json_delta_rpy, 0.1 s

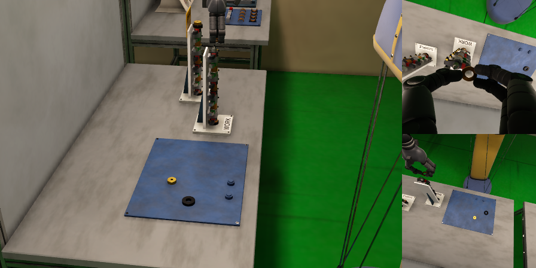R 633 -458 371, 0 1 -100, -5 100 1, 21, tips 0 -24 158, 15 19 160, -15 20 159. Base. Camera 667 1321 1022, 1 -86 -51, -100 -1 0

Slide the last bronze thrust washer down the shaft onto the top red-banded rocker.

{"arm": {"position": {"x": 0.7, "y": -10.5, "z": -5.3}, "grip": 0.04}}
